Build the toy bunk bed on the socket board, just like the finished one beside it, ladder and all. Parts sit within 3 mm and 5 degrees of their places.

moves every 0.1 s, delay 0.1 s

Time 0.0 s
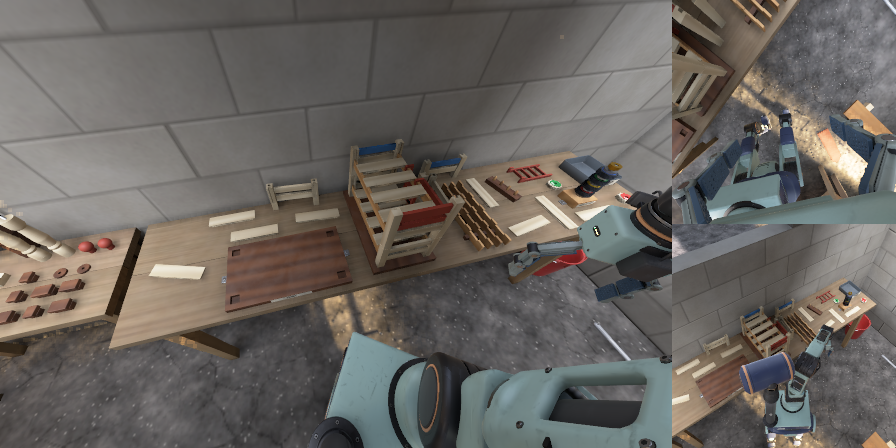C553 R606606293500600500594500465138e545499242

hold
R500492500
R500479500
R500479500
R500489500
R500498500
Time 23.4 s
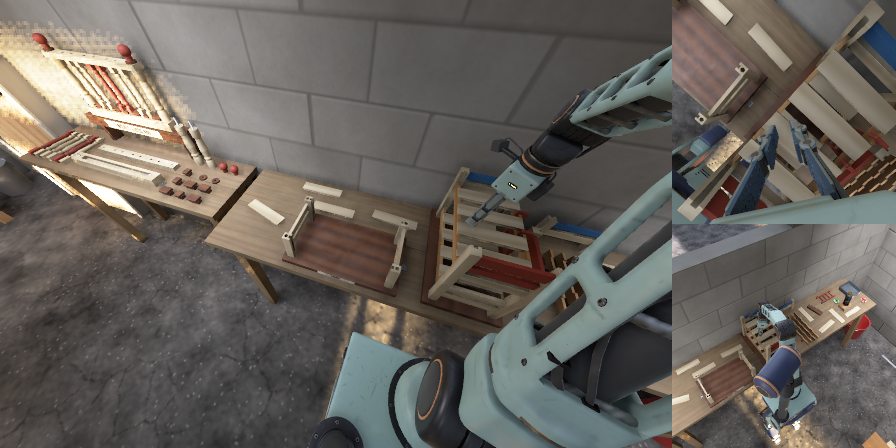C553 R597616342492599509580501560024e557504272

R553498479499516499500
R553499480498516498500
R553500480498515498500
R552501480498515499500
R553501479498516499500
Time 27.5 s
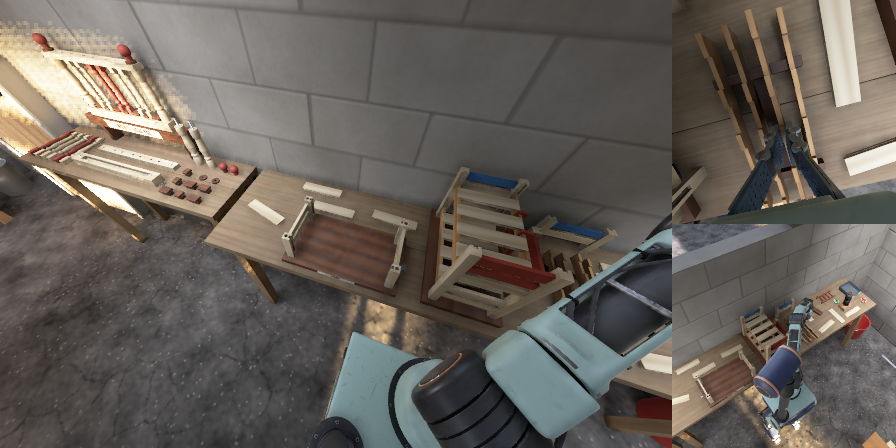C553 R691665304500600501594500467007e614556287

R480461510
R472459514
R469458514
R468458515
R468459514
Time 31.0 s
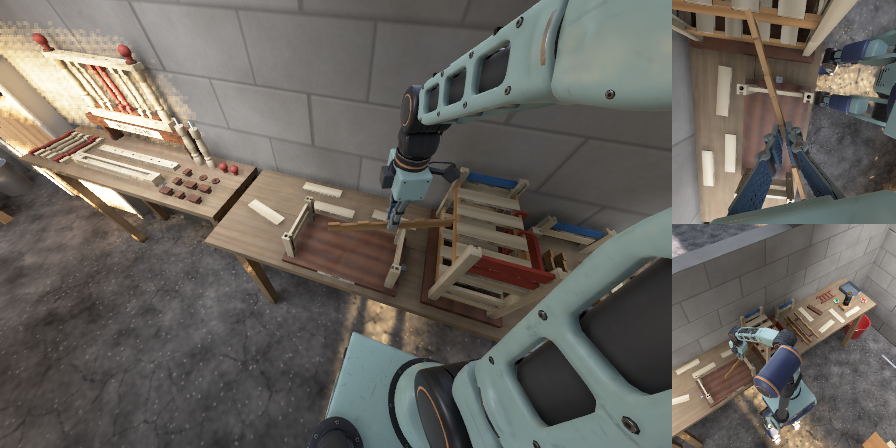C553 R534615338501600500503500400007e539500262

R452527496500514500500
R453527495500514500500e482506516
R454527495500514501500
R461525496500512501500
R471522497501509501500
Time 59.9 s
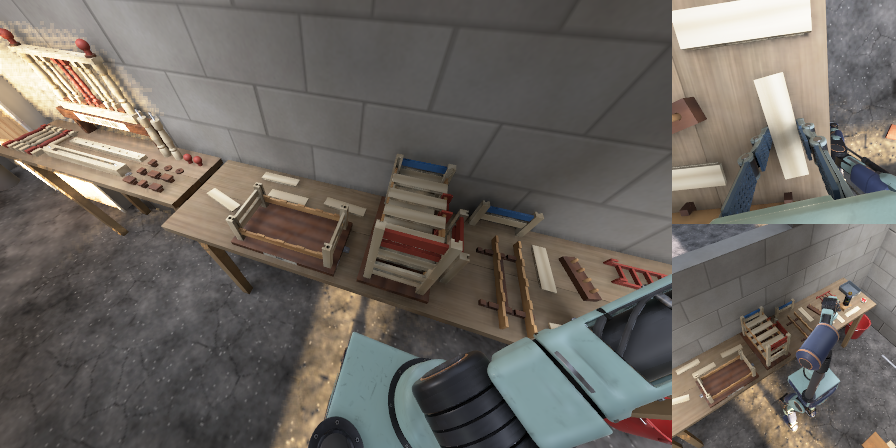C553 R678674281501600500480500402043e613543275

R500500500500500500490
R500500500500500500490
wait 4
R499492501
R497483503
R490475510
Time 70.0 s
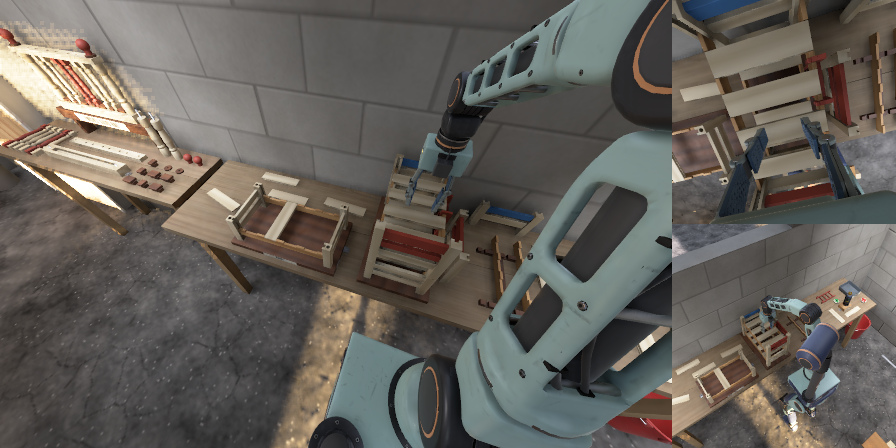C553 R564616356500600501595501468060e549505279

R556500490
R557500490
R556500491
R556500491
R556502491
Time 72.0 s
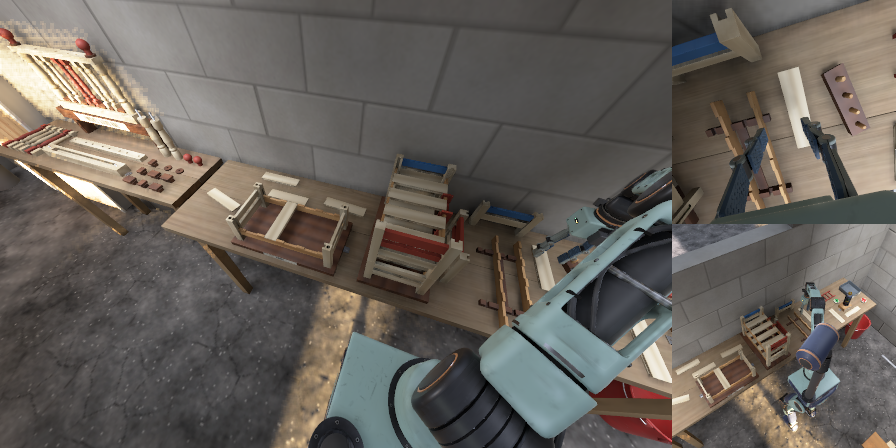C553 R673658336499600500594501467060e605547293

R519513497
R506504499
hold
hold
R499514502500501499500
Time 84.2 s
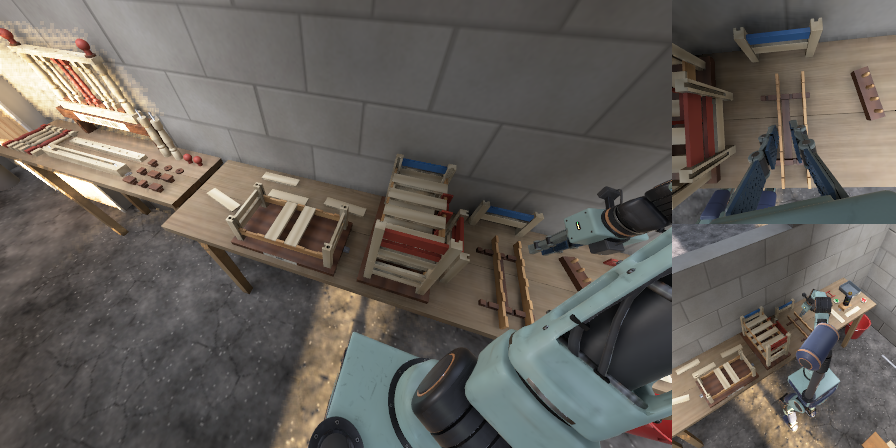C553 R643634327503597526599501487022e580513275

R550518488503499499500
R551518488502499499500
R550518488502498499500
R551518488503498499500
R550518488503499499500
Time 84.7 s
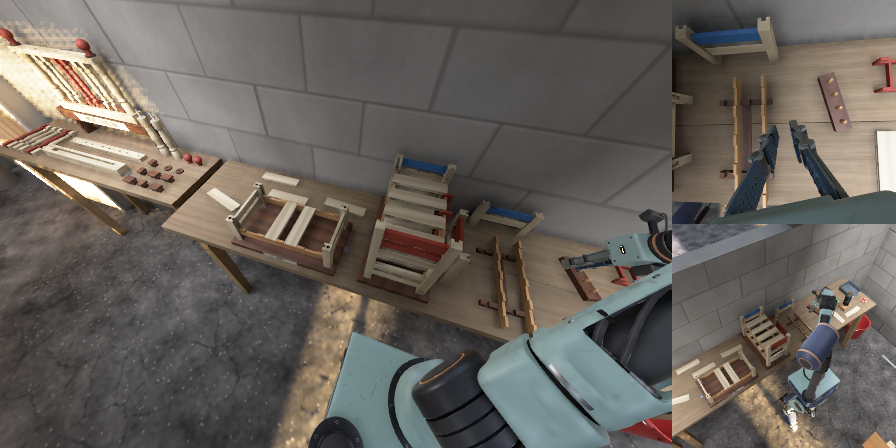C553 R671644320502596529599501490022e601528275

R550518488502499498500
R549518488502499498500
R544516489502499499500
R537513491502499499500
R521507496
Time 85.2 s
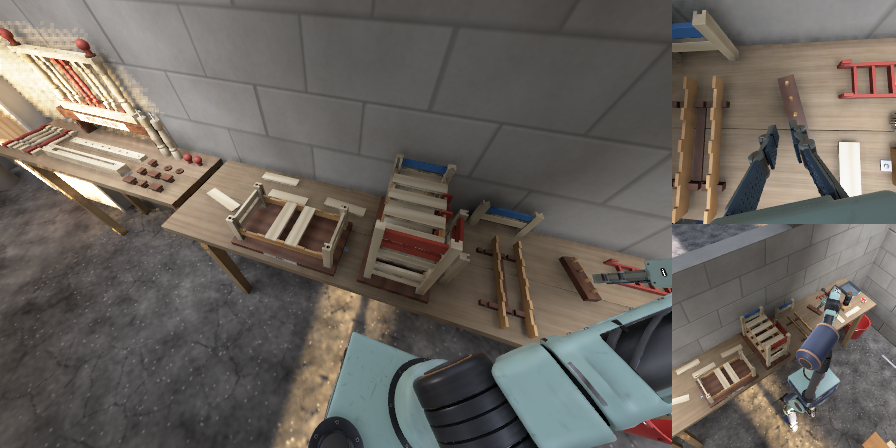C553 R697653314502594533600500492022e618550271

R506502499501500499500
hold
R500500500
R500502501
R499514502
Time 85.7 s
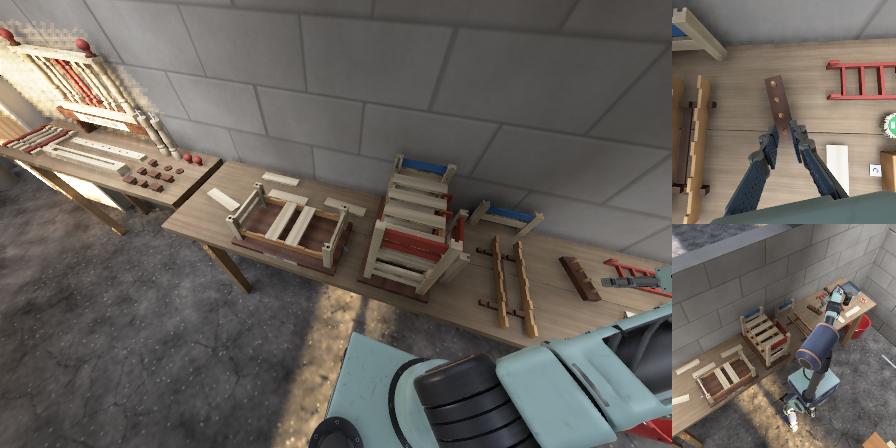C553 R702655312503594535600500493022e621556270

R497526502500501500500
R497528501
R498520501
R500510500
R500504500
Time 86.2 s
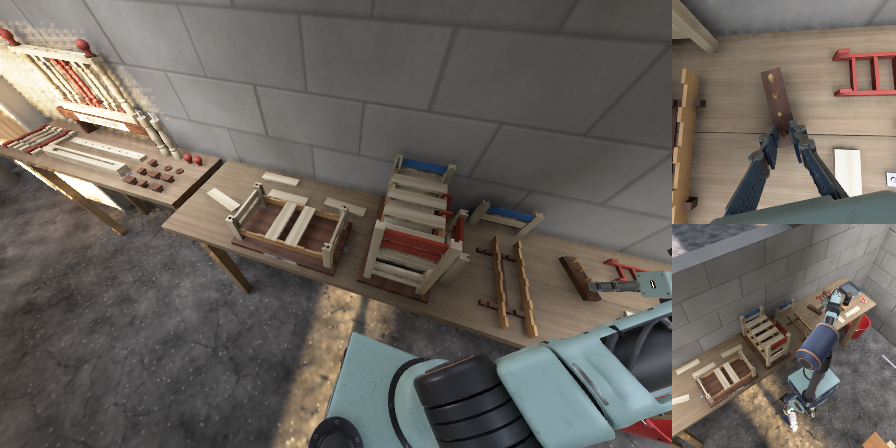C553 R701665313503594535600500492022e623560270

hold
R500499500500500500478
R500500500
hold
hold
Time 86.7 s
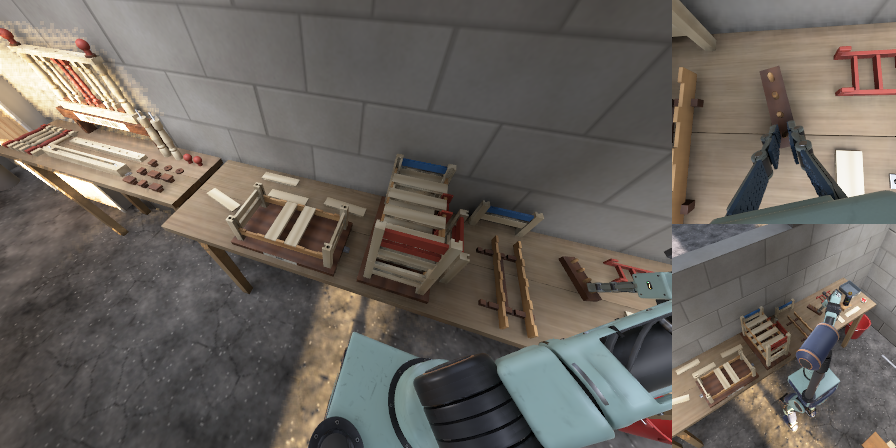C553 R701666313503594535600500492010e623561270

hold
hold
hold
hold
R500492500
R499484501
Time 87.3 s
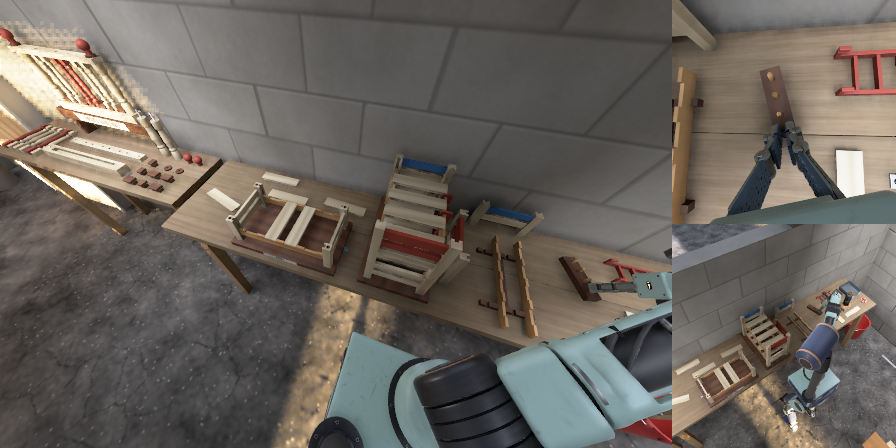C553 R701666313503594535600500492009e623561270

R493476504
R485473509
R474473518e480466512
R463477524
R458479527499500500500
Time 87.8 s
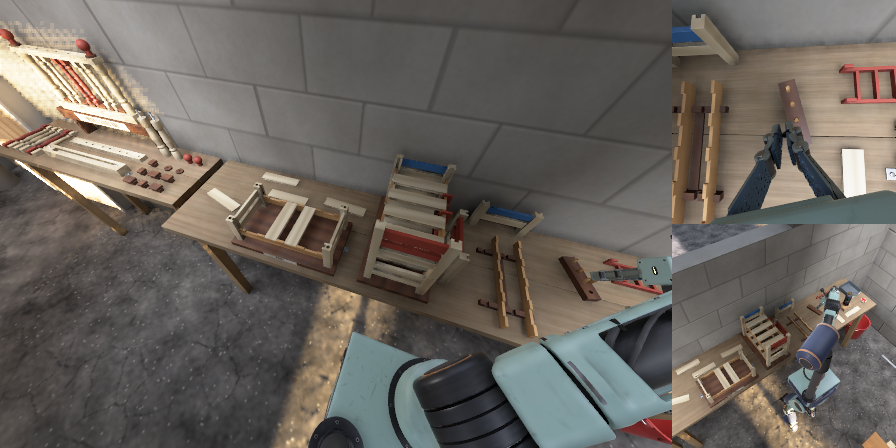C553 R693653319503594535600499492009e617549272

R456478527
R456478527
R456479526
R455479524
R454478524
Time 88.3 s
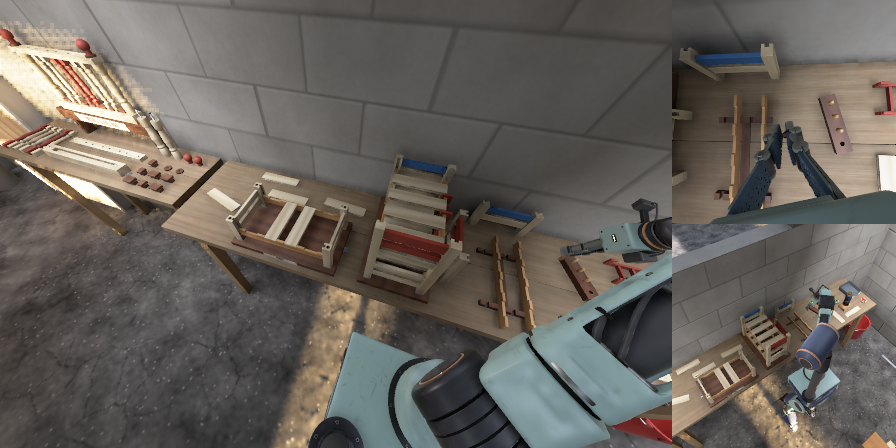C553 R669642333504594534600499492009e601530278

R454478523
R454478521
R452478519
R452478518500500501500
R452479517
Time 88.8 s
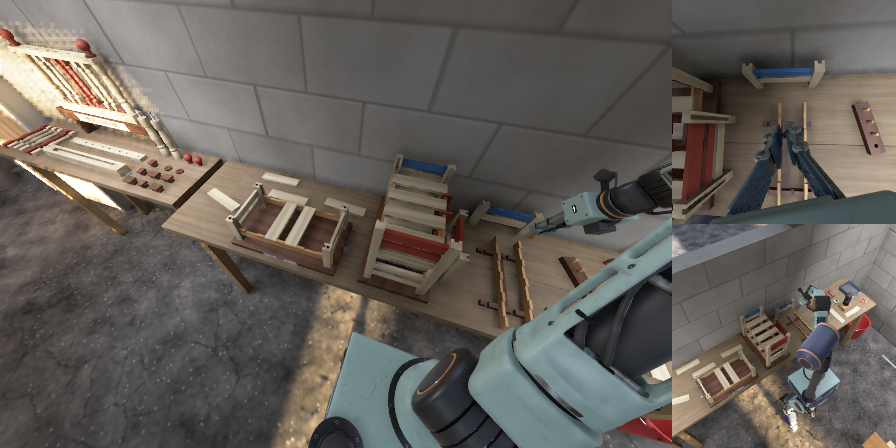C553 R644630345504594534600499492009e583516279

R452479516
R452478516
R451478515
R451479514
R451479514
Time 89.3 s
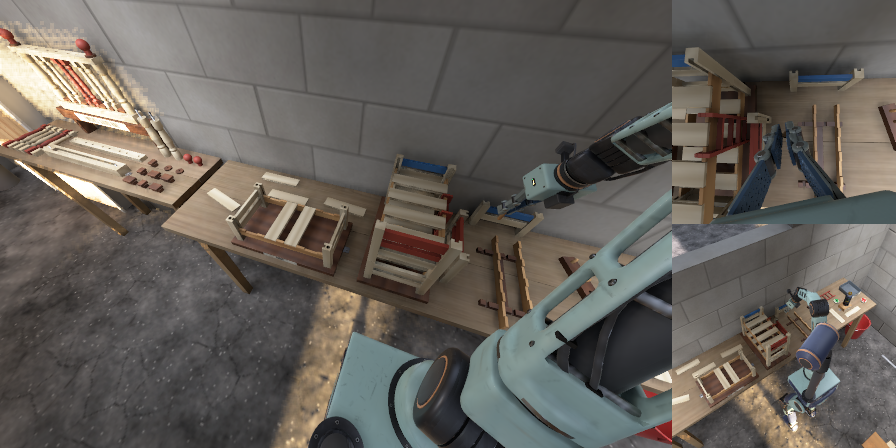C553 R615617354504594534600499492009e563506274

R451479514
R450481514
R448488513
R447495513
R446499513
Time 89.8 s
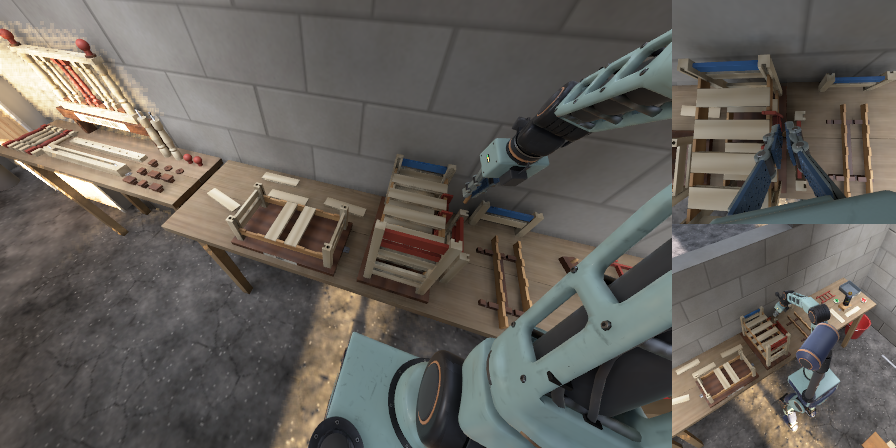C553 R591609361504594534600499492009e553502269

R445500513
R446501511
R445501510
R445501509
R445502509
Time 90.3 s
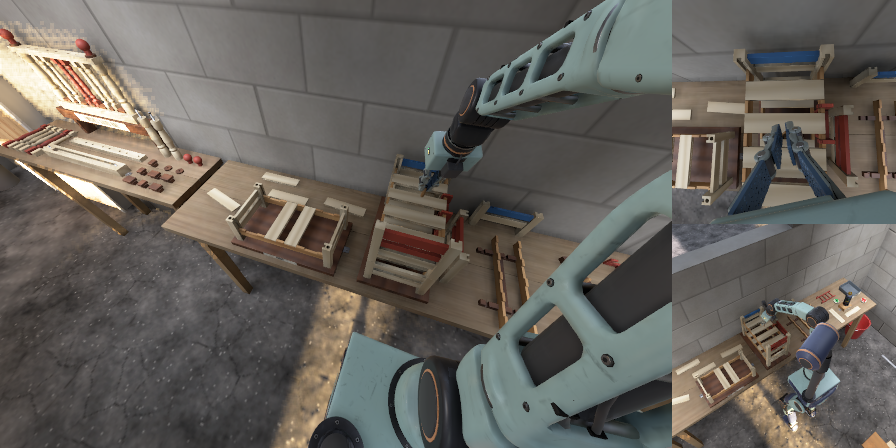C553 R561610367504594534600499492009e546501267

R446503508
R445503507
R444503506
R445503506
R445504506
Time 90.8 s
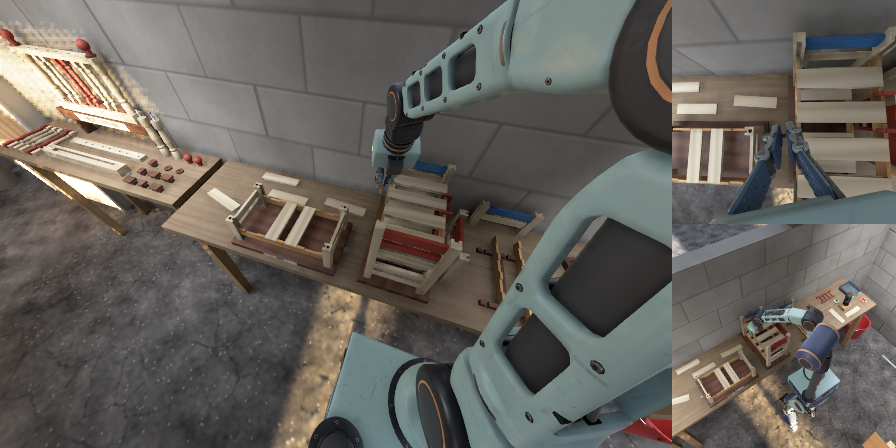C553 R532611371504594534600499492009e540502271

R445505505
R445507505
R446509504
R446510504
R445509503
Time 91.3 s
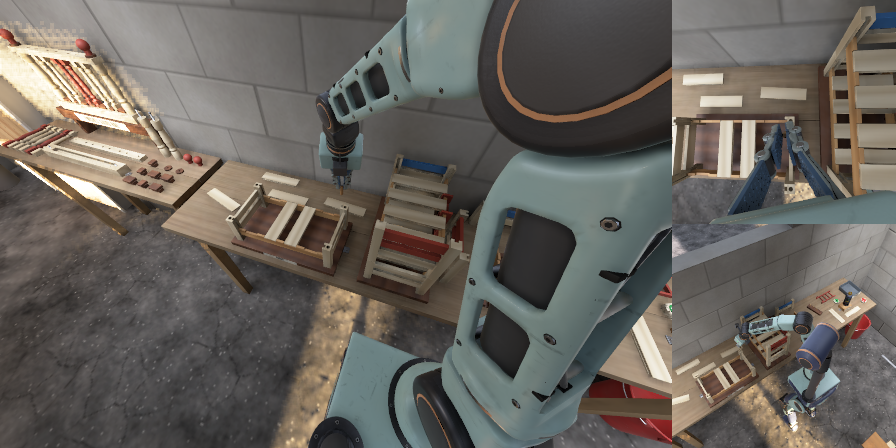C553 R502615374504594534600499492009e530506278

R446509502
R445509502
R446510500
R445510498
R445509497
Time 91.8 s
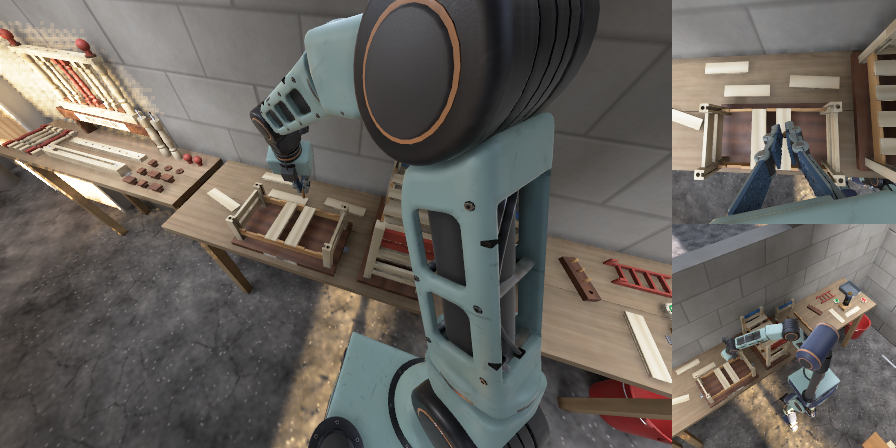C553 R472620375504594534600499492009e517513287

R446508496
R445509495
R446509494
R446509493
R446509492
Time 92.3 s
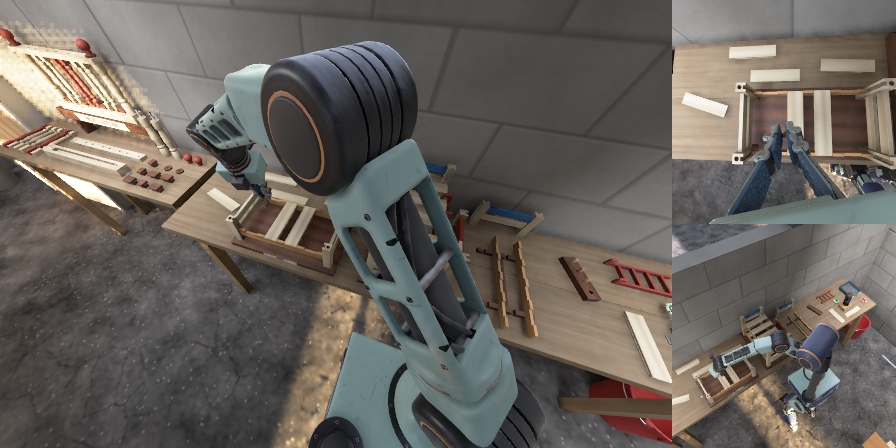C553 R443624372504594534600499492009e500523292

R447509491
R447509491
R454511492
R464512494
R480508497
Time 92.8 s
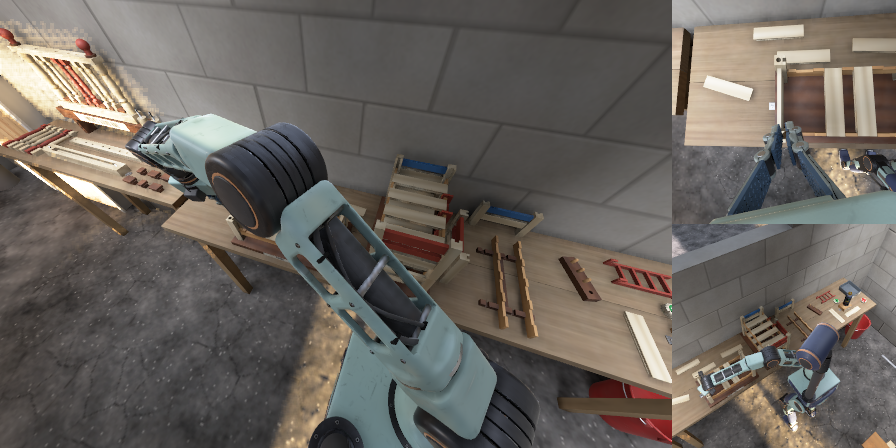C553 R416630368504594534600499492009e483540294

hold
R500500500
hold
hold
R501505500
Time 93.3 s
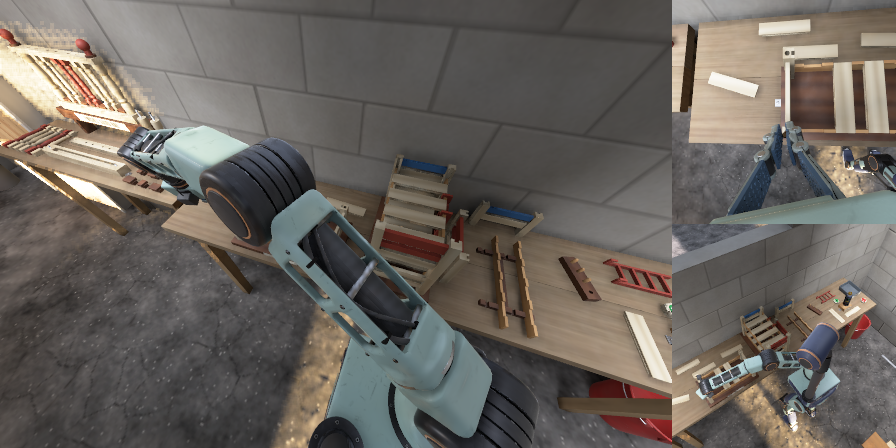C553 R413631368503594535600500492009e479544294

R501510500
R501514500501500500500
R500513500
R500512500
R500510500
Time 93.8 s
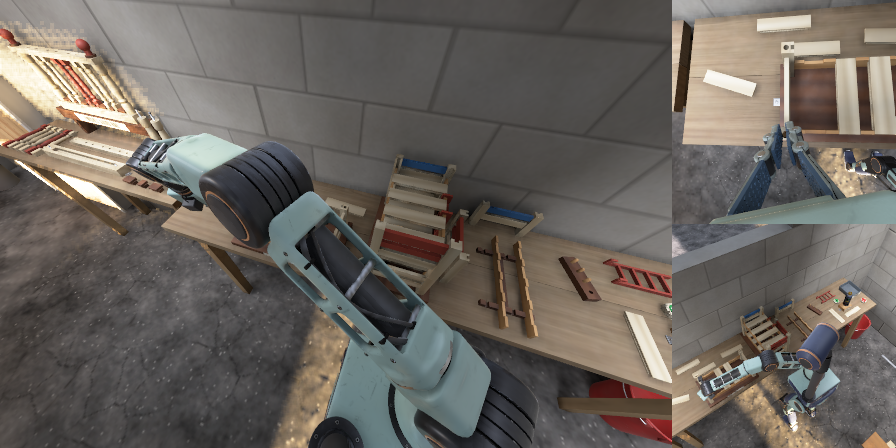C553 R413637368503593535600499492009e479545294

R500506500
hold
hold
R500500500500500500513
hold
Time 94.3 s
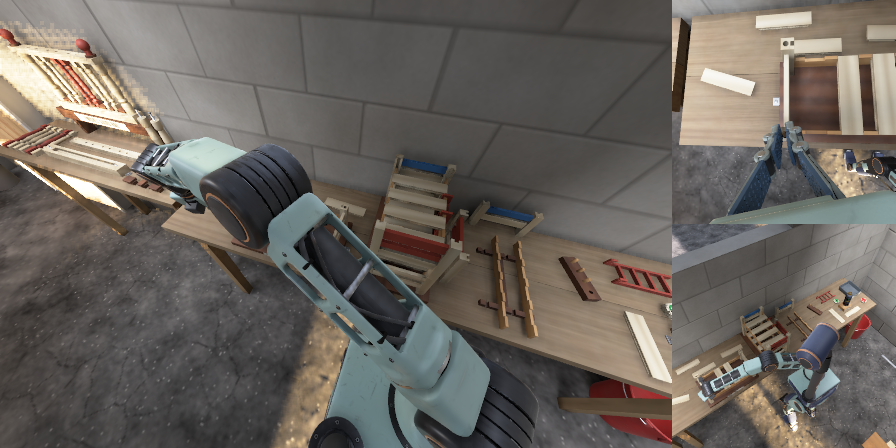C553 R413639368503593535600500492009e478546294

hold
hold
hold
hold
R501489500
R504479500
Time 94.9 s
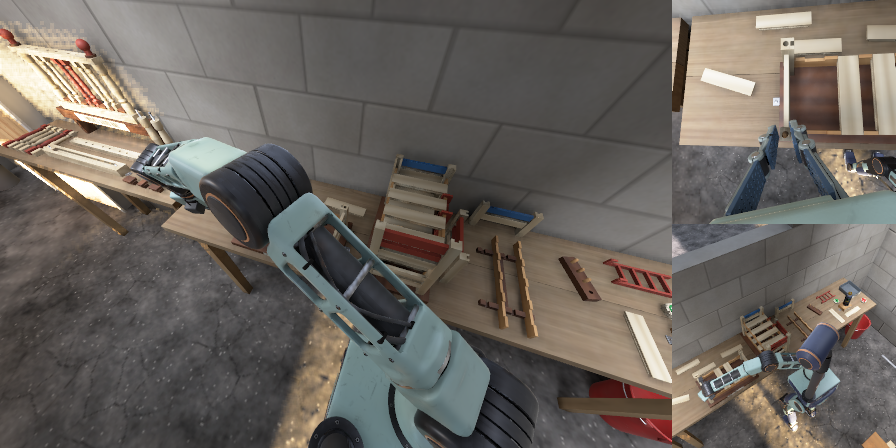C553 R413639368503593535600500492022e478546294

R515476500499500501500
R528482501498500500500
R542487503498500500500
R551491503497500500500
R554492503497500500500
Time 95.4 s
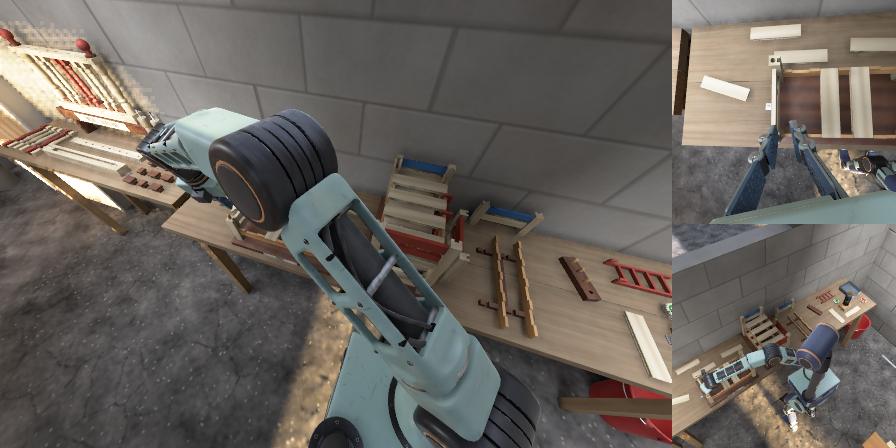C553 R427629368502594533600500492022e491531293

R555493503497501500500
R554493501497501500500
R554493501497500500500
R555492500497500500500
R555493499496500499500
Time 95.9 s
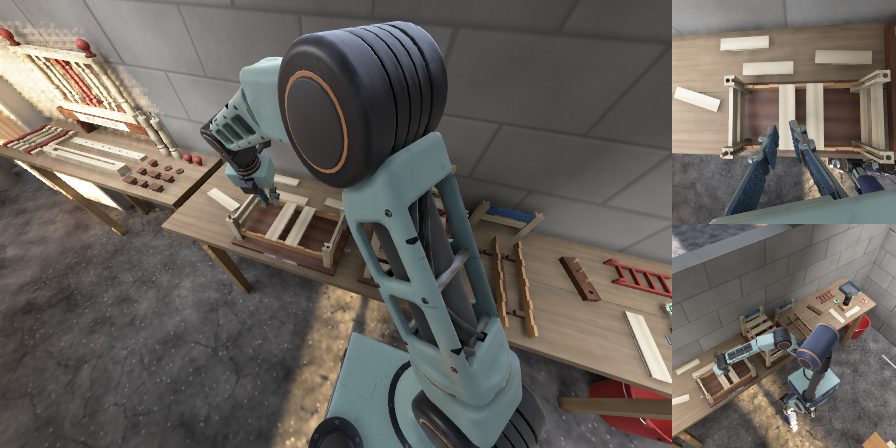C553 R453625369501596529600501492022e506519291

R555493499496500499500
R555493499497500499500
R555492497497500500500
R553492496497500500500
R553493496497500500500
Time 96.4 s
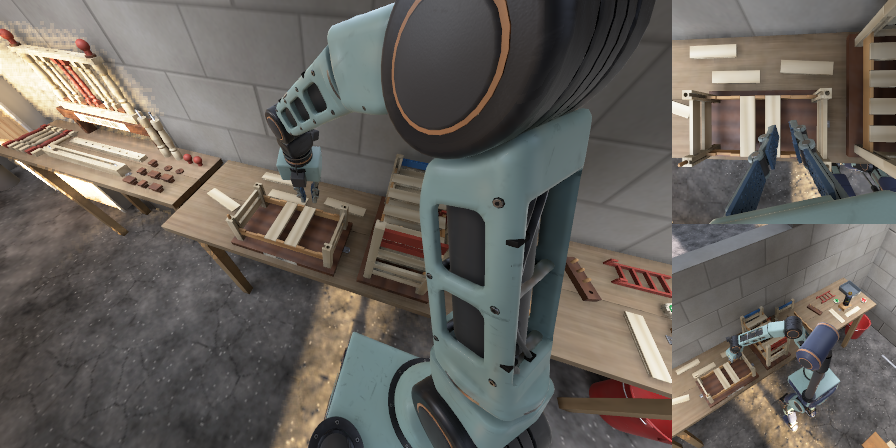C553 R483621368501597524600501493022e522510286

R553493496497500499500
R554493496497500499500
R554494495497500500500
R555496494496501500500
R554497494496500500500
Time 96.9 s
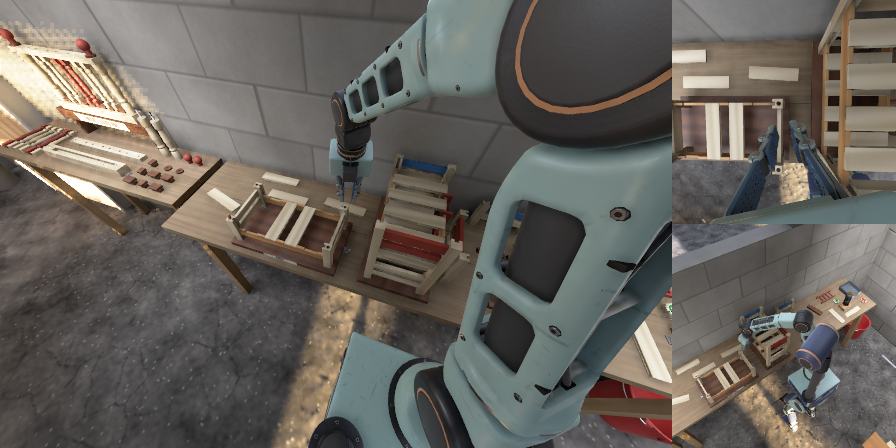C553 R513618365501598519600501493022e535505279

R554497495497500499500
R555497495497500499500
R555498493497500500500
R555498493497500500500
R555498492497500500500
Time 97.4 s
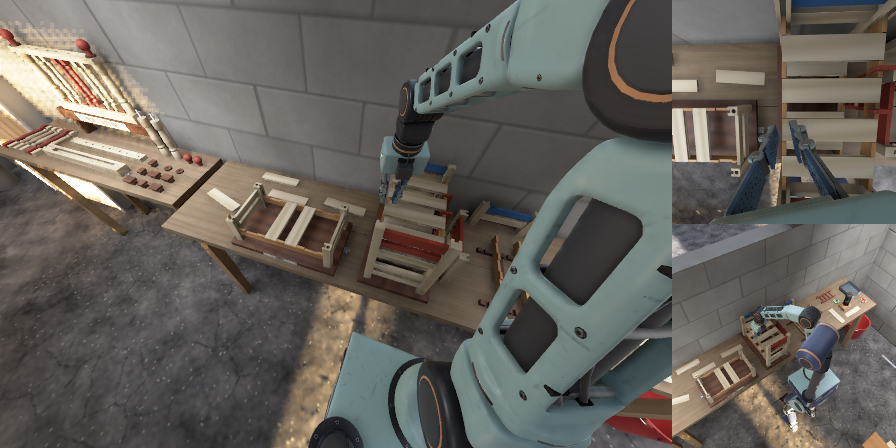C553 R542616362500599513600501493022e543504276

R553499493497500499500
R554500493497500499500
R555500492497500500500
R555500491497500500500
R555500490497500499500
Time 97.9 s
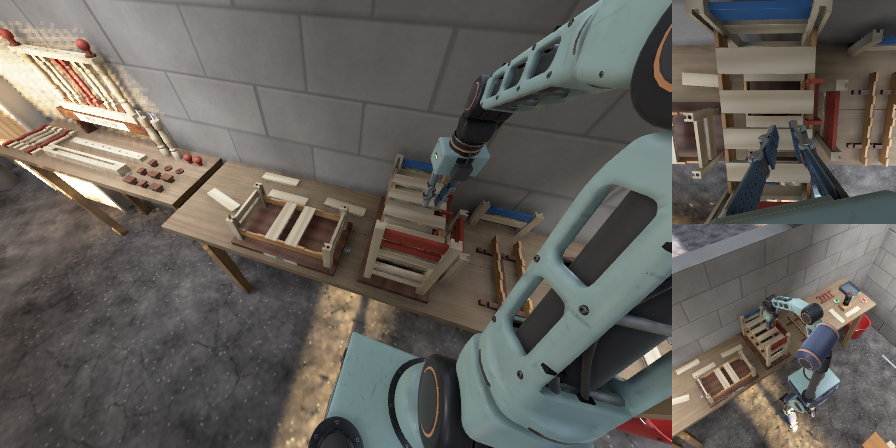C553 R571616357500600508600501493022e550505277

R553500490497500499500
R554502490497500500500
R553508490497500500500
R551515490
R551519490499500499500
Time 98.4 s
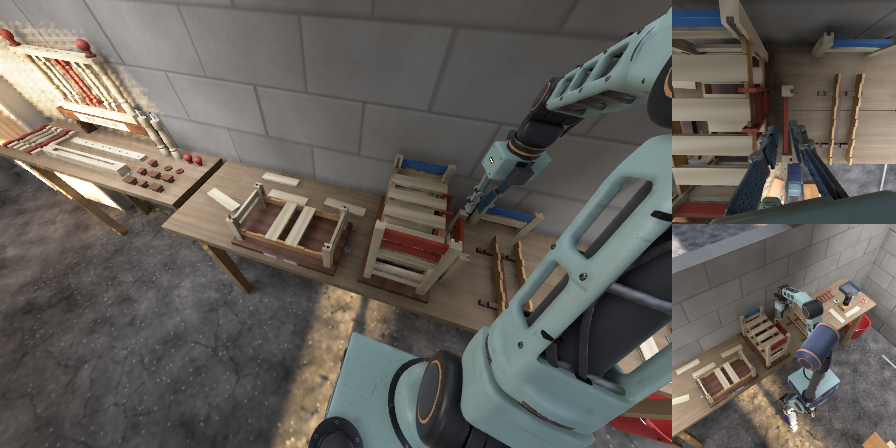C553 R600617352499600502600501493022e560509282

R551521490499501499500
R550522490
R550522489
R549521488
R548521488
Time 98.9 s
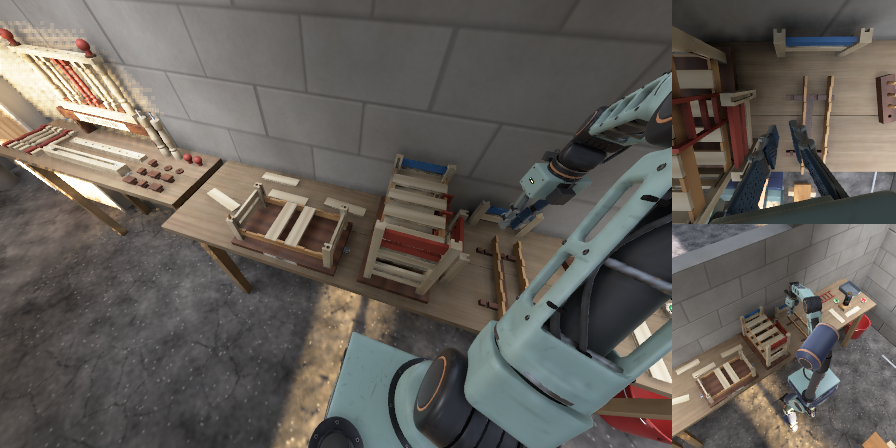C553 R628628346499600500600501493022e575517288

R548522488
R549522487
R549522486
R548521485
R548522484500499499500
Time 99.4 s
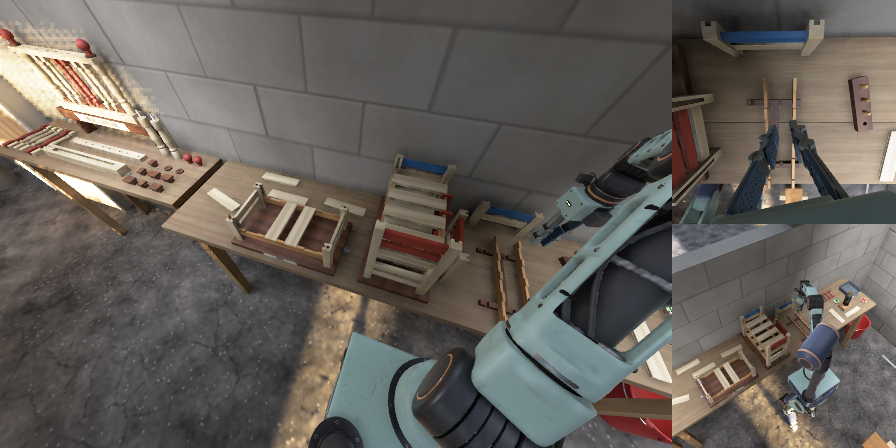C553 R654640339499600500600501492022e592530291

R547522484
R547522484
R546521484
R542519485
R534516487
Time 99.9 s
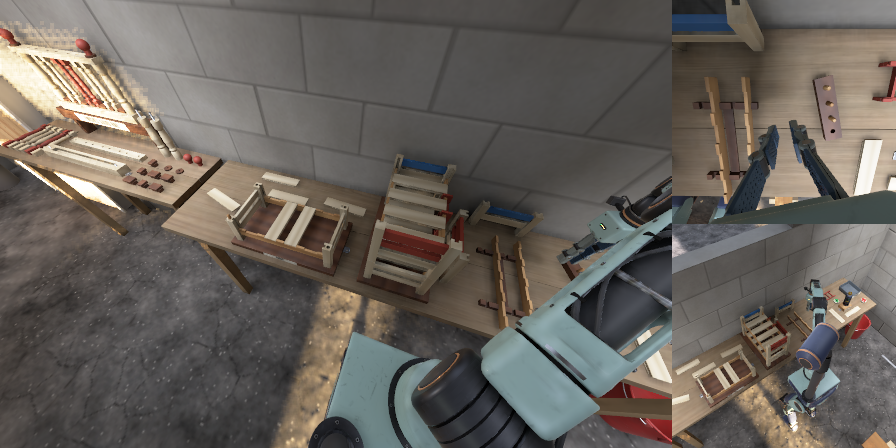C553 R679652330499600500600501493022e609549290

R519509493
R506503498
hold
hold
hold
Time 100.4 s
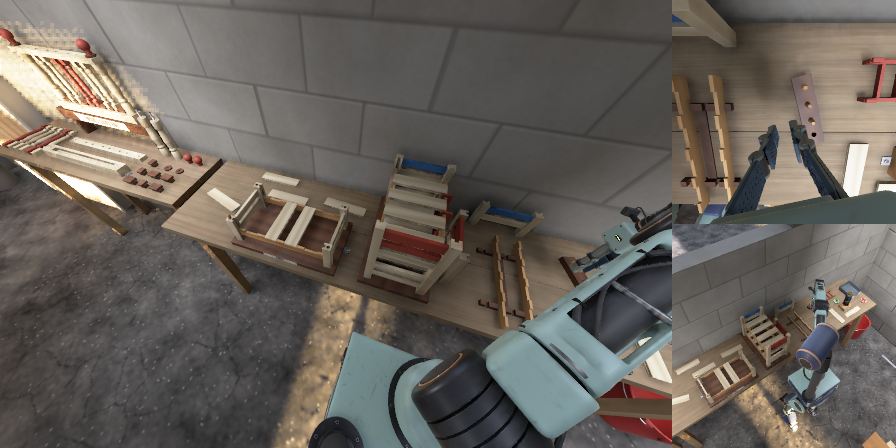C553 R689656326500600501600500493022e615558288

B500495500
B500487500
B501479500
B501474500
B501473500
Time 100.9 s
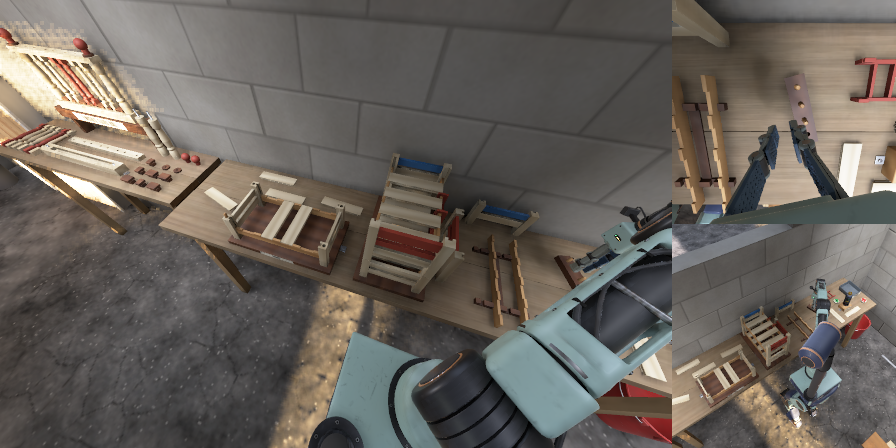C553 R689656326500600500600500493022e614558288

B501477500
B501485500
B500493500
hold
hold
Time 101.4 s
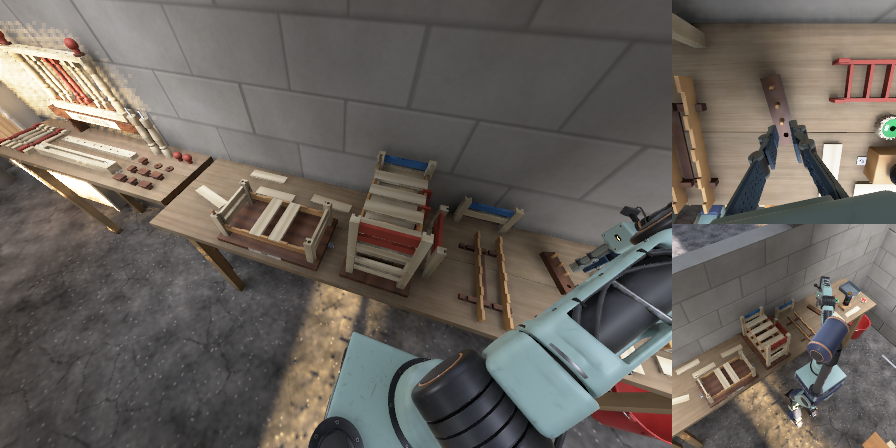C553 R689656326500600501600500493022e614558288

hold
hold
hold
R499514500
R498527501500501500500
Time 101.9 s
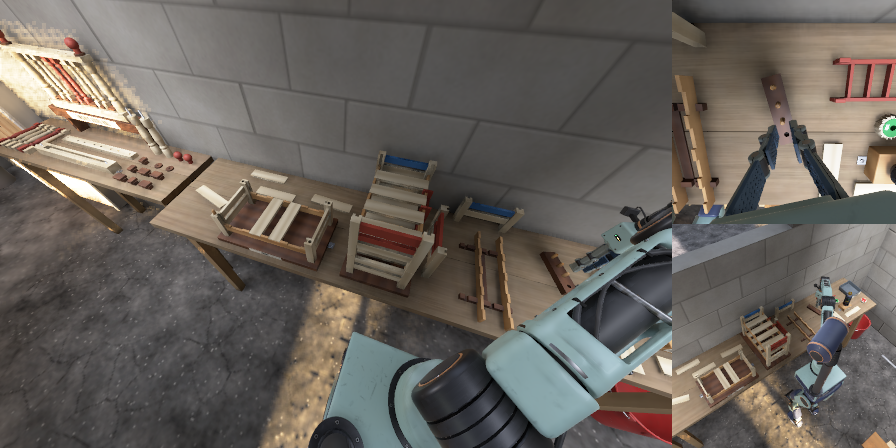C553 R689656326500600501600500493022e614558288

R498529501
R499520501
R500510500
R500504500
hold
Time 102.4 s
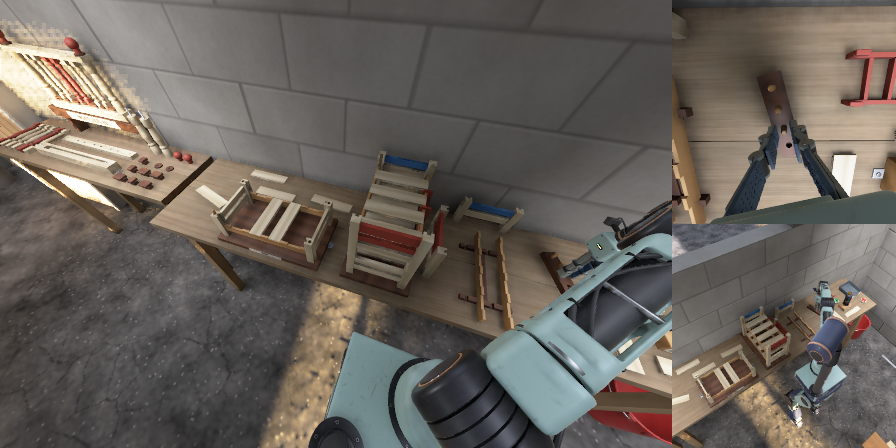C553 R688667326500600500600500492022e616564289

R500500500500500500478
hold
hold
hold
hold
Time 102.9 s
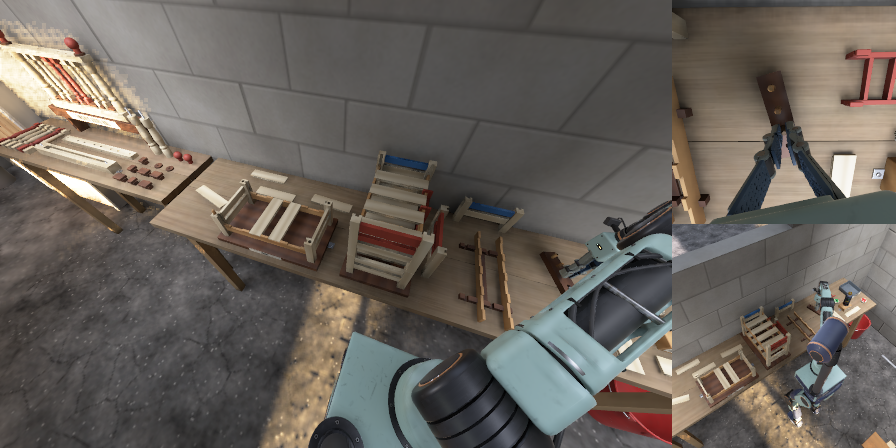C553 R688667326500600500600500492009e616564290

hold
hold
hold
R500492500
R499483501
R493475505
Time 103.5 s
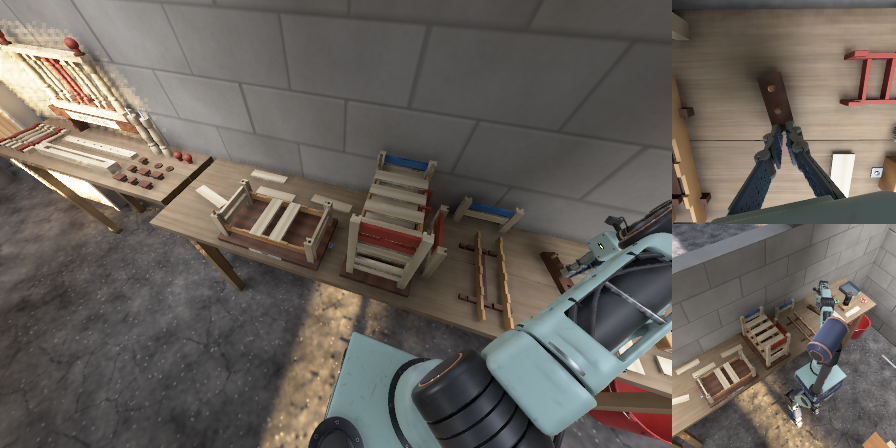C553 R688665327500600501600500492009e615563289

R484474511
R473474521
R463476527
R457478529
R456478528
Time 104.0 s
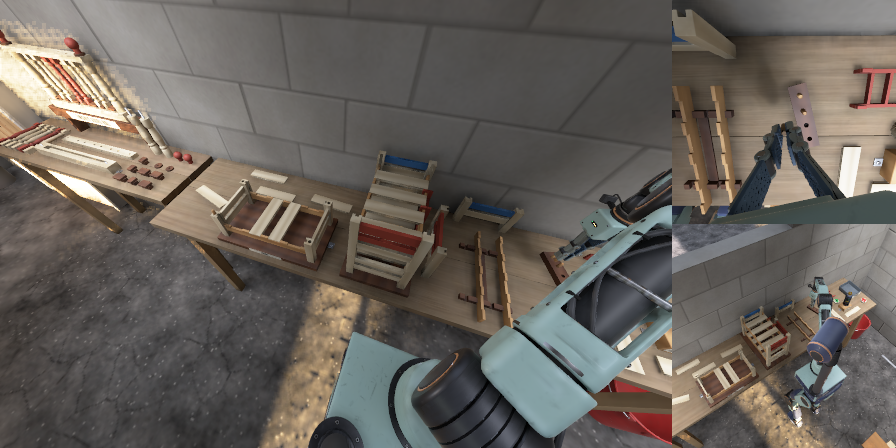C553 R675652336501600500600499492009e607549292

R455478526
R454478524
R453478520
R453477518
R451477516
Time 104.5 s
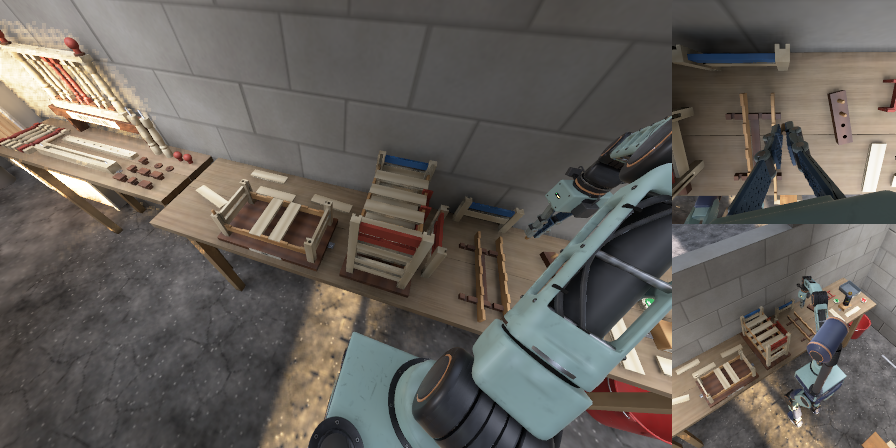C553 R650640349501600501600499492009e592534296

R450478514
R449478512
R450477511
R450477511
R449478510
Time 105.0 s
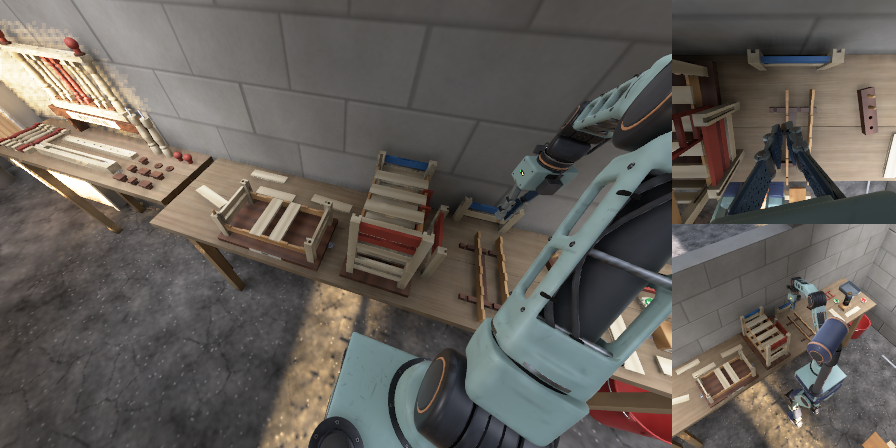C553 R623627356501600501600499492009e575521294

R448478509
R448477508
R449478507
R449479505
R447481503
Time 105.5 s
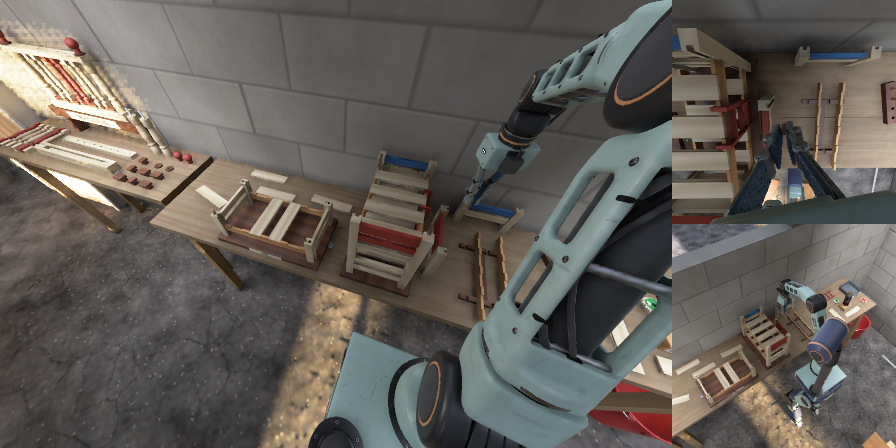C553 R595615361501600501600499492009e561512288

R446485502
R445492501
R445497500
R443500499
R444501498
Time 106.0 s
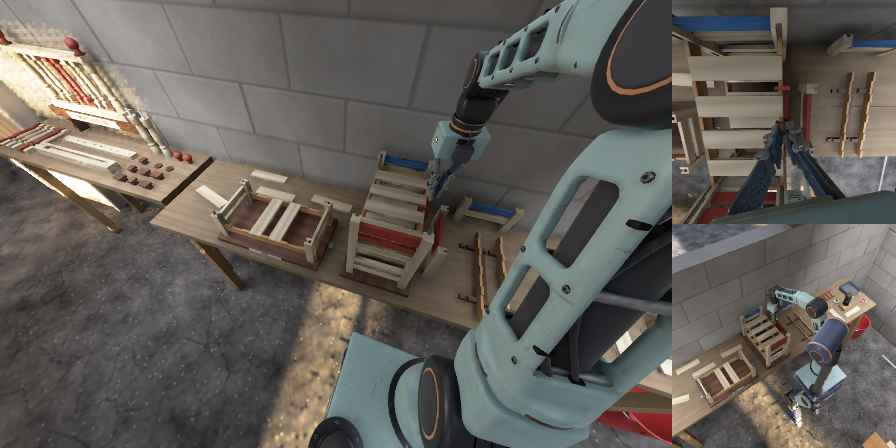C553 R566610362501600500600499493009e550507282

R444501497
R444502496
R444503495
R444503494
R444503491
